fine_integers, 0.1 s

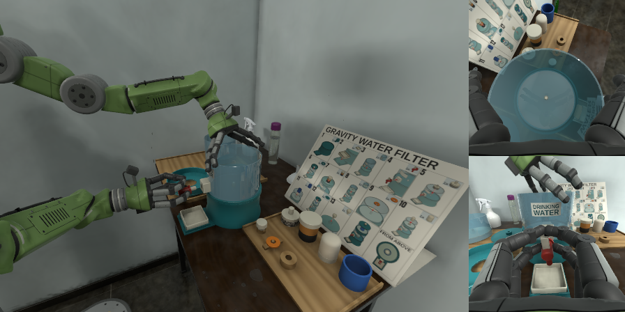R 427 -117 139, 96 -29 0, -29 -96 0, 0, tips 18 -9 142, 18 4 140, -18 15 146, -18 -15 145. L 580 -187 199, 6 -63 -77, -100 -8 -1, 126, tips 18 101 127, 18 -101 129, -18 -102 128, -18 102 128. Base. Camera 189 -596 471, 61 67 -42, 74 -67 1
42722,-11672,13950,20657,-3099,20660,0,1843,-853,14158,1842,350,13982,-1842,1519,14551,-1842,-1464,14550,58002,-18656,19947,19013,-17658,6972,12610,1850,10050,12720,1842,-10093,12949,-1842,-10234,12833,-1842,10220,12843,0,0,0

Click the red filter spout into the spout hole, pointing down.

42811,-11692,13898,20671,-3100,20647,1664,1843,-1853,14558,1842,1650,14582,-1842,1319,14551,-1842,-1264,14550,57758,-18614,18754,18980,-17480,6885,12610,1850,10062,12735,1842,-10210,12838,-1842,-9968,13033,-1842,9708,13180,-12,-2,-1
